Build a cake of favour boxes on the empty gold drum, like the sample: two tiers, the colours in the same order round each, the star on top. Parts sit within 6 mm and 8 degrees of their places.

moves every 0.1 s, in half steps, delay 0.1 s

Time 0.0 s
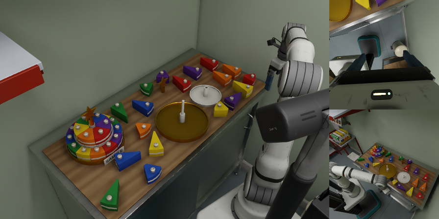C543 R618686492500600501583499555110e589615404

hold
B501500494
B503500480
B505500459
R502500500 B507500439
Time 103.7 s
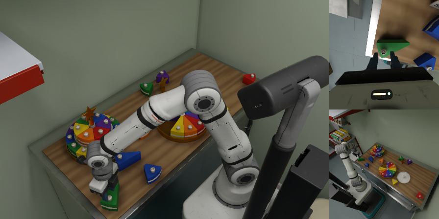C543 R449737393500600501539499592035e524624403

R498534498500500502494
R500526500
R502516500
hold
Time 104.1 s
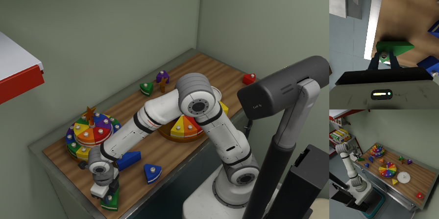C543 R449743393499600501539499592029e521626403

R500502500
R500500500500500500486
hold
hold
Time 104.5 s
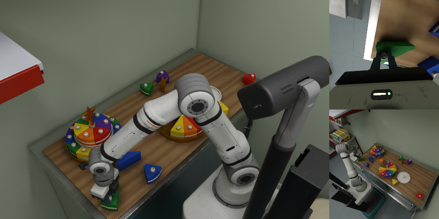C543 R449744393499600501539499592018e520626403

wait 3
R500496500
R503490504
R508476515500502500500
R518462530500504500500
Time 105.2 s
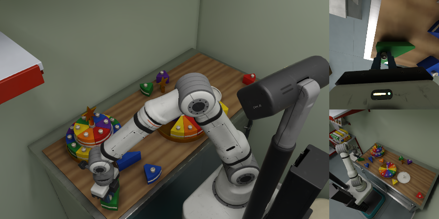C543 R449743394499600501539499592018e521626403

R532448552500508500500
R543440571500512500500
R548438582500514500500
R551442586500516498500
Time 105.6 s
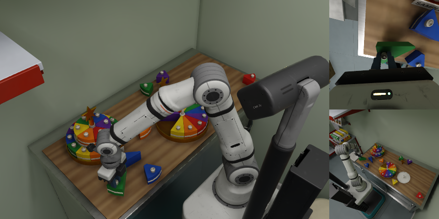C543 R456732405499600500545500589018e531621407

R553454589500516498500
R554466593500516500500
R557480597502516500500
R557490599502516498500
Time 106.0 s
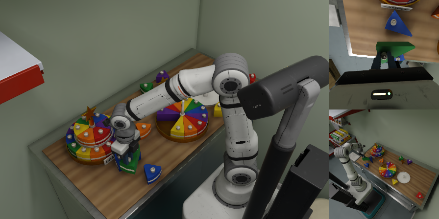C543 R467723424499600500554501584018e545617412

R557498601502518498500
R559500601502518500500
R559500601502518500500
R559500601500516500500
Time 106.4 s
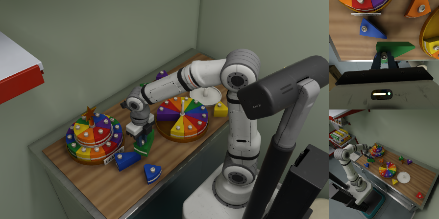C543 R479722445499600500564500576018e552615415

R557500601500516500500
R557500601502518500500
R559500601502518498500
R557500599502516498500
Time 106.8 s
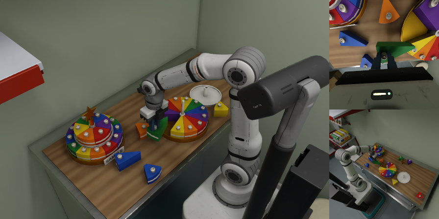C543 R491722466499600500573500568018e555615418

R549500590502514500500
R543500575502512500500
R528500551502510500500
R514502530
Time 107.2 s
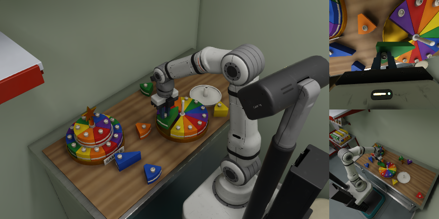C543 R501722483500600501580500561018e555616423

R506510511
R503516504
R500516500
hold
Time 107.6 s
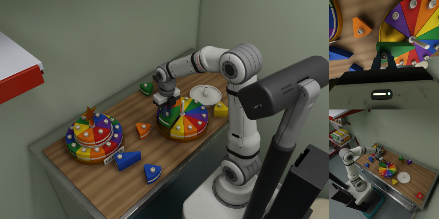C543 R503725485500600501580500560018e554616426

R500502500
hold
hold
R498508500
R498518500
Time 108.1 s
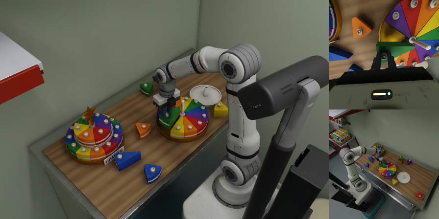C543 R503725485500600501580500560018e554616426

R498530502
R503536504
R505536503
R507534503
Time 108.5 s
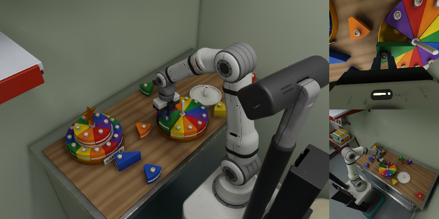C543 R503732486500600501580500560018e552617429

R507530503
R507526505
R505524503
R502526500
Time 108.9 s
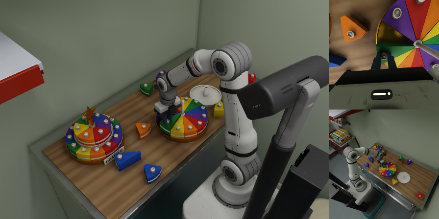C543 R504738487500600501580500560018e549618432

R500518500
R500508500500500500510
R500502500500500500508
hold
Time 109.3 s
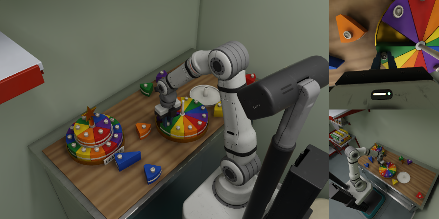C543 R504741487500600501580500560023e548619434

R500500500
hold
hold
R500492500
R500480500
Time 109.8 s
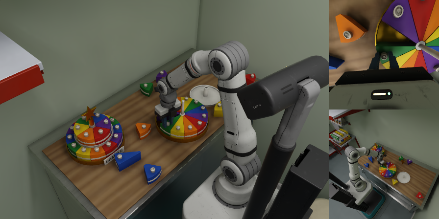C543 R504741487500600501580500560026e548619434

R497466496
R490462489500500500509
R472472474500498500500
R452488459
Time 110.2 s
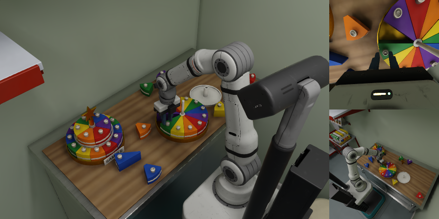C543 R502735485500600501580500560026e550618431

R433496443500496500500
R421500431500496500500
R416500423500496500500
R414500422498496500500
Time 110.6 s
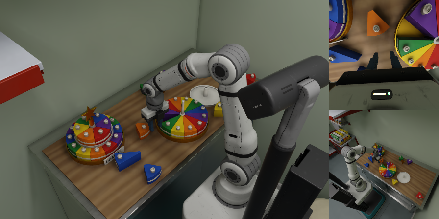C543 R488734473500600501579499562035e547618427

R414500422498494500500
R414500424
R414502424500496502500
R414502424498494502500
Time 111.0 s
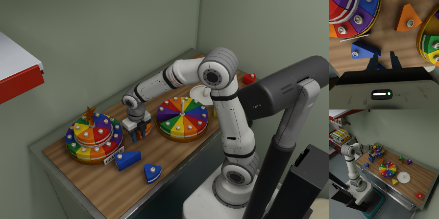C543 R470734456500600501577499564035e539619424

R421500431
R435500443498496500500
R456504462
R475506479
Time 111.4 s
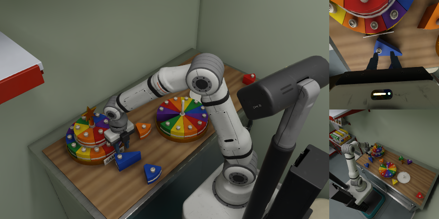C543 R455734443500600501574500567035e530622421

R491508491
hold
R500502500
hold
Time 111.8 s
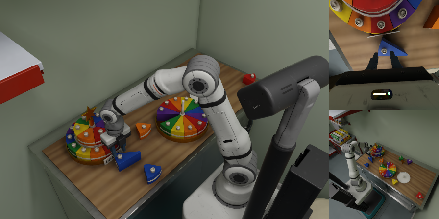C543 R453735441500600500574500567035e527624421

hold
hold
R500514500
R500526500
R500536502
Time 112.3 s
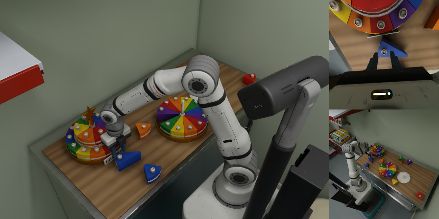C543 R453737441500600500574500567035e526624421

R502534502500500500494
R502526500
R500516500
hold
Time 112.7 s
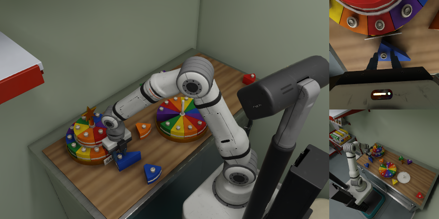C543 R453743441500600500574500567031e523626422

hold
R502498500500500500486
hold
hold
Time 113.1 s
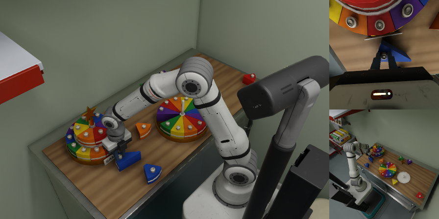C543 R453744441500600500574500567018e522626422

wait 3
R500494500
R500482500
R500458500
R502438502
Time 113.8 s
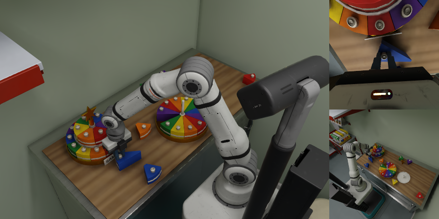C543 R453742441500600500574500567018e523625422

R510422511
R520418525
R535434547500502500500
R550456567500504500500
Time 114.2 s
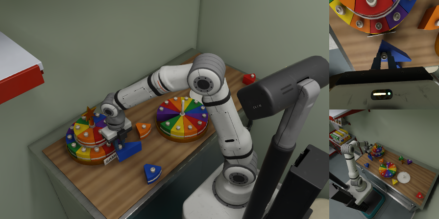C543 R455727444500600500574500567018e532621421

R560478582500504500500
R568492589500504500500
R568500591502506500500
R568500591
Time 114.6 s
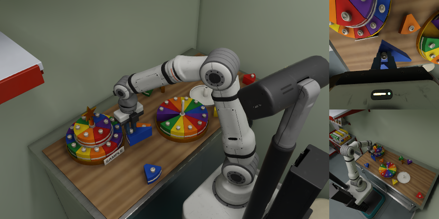C543 R467721460499600500576501565018e541619423

R568500591502504498500
R568500593500504498500
R568500591500506500500
R565500588
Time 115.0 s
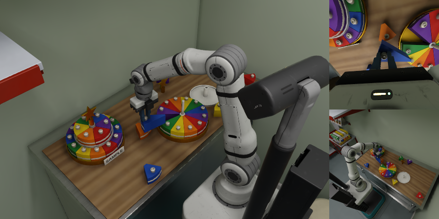C543 R481721479500600500578500562018e545618428

R558498577502504500500
R545500562502504498500
R528500538
R513502518
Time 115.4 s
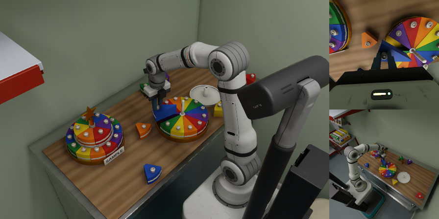C543 R493721495499600500580500560018e548619433

R505512505
R500522502
R500520500
R500510500
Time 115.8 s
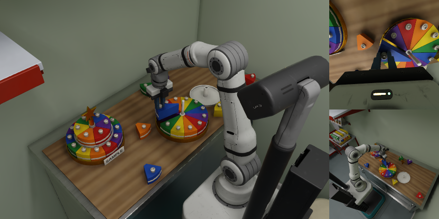C543 R495724498500600501580500559018e547620435

hold
R500500500
hold
hold
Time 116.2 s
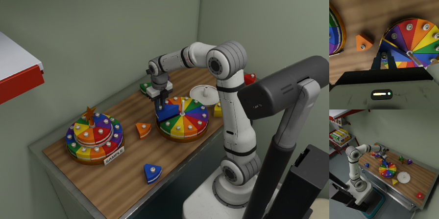C543 R495725498500600501580500559018e547620436

R500506500
R502516500
R502528500
R502534502
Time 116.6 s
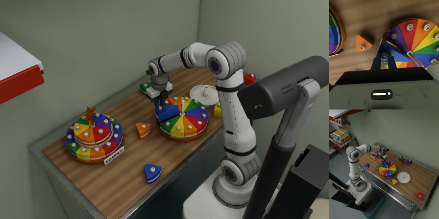C543 R495727498500600501580500559018e546620436

R506536501
R508534503
R508530503
R506526501
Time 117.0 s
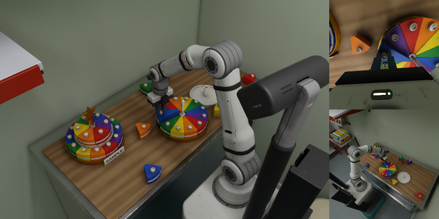C543 R496734498500600501580500559018e544621439

R504526501
R502524500
R500518500
R500510500
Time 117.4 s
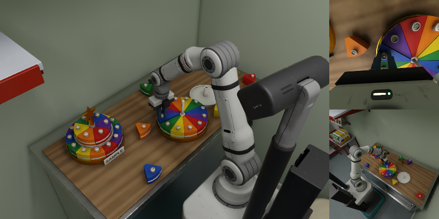C543 R497740498500600501580500559018e542623442

hold
hold
R500500498500502500508
hold
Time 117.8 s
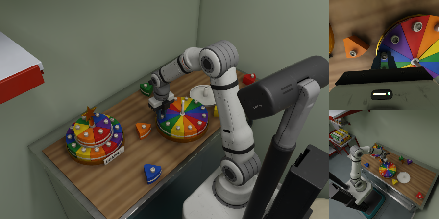C543 R497741498500600501580500559018e542623442

R500500500500500500500
R500500500
hold
hold
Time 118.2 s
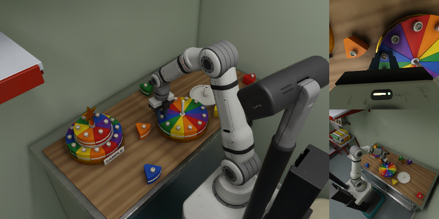C543 R497741498500600501581500559026e542623442

R500492500
R500482500
R505468503
R509464507500500500520
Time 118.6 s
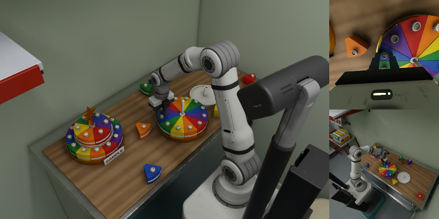C543 R497738498500600501581500559026e543623442

R521472521
R536486537
R556496554500502500500
R570500567
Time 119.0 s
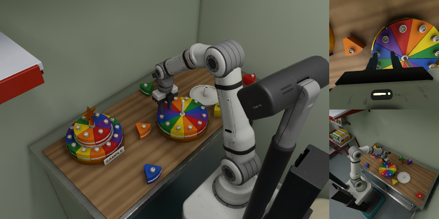C543 R502734504500600501581500559042e546622441

R577500574500502500500
R578500576
R578502576500502500500
R578500578
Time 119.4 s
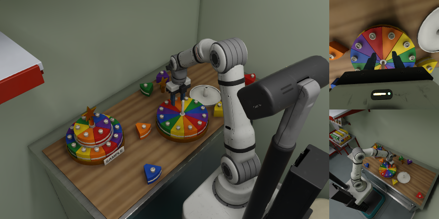C543 R518734519499600500582500558046e550623448

R578500578502502498500
R578500578502502498500
R578500576
R578500576500502500500
